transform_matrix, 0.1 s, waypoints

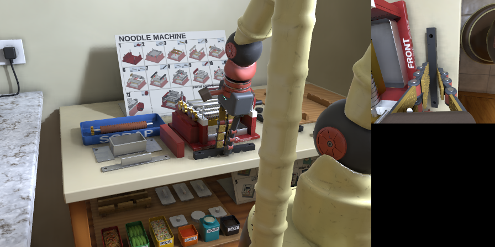R 386 60 28, 22 0 -98, -98 -1 -22, 16. Camera -359 430 432, 87 -30 -38, -32 -95 0
matrix: 0.014 -0.976 0.217 0.386 -1.000 -0.013 0.005 0.060 -0.002 -0.217 -0.976 0.028; gripper: 0.016

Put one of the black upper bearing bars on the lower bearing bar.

matrix: 0.022 -0.977 0.214 0.387 -1.000 -0.023 0.001 0.060 0.004 -0.214 -0.977 0.057; gripper: 0.010
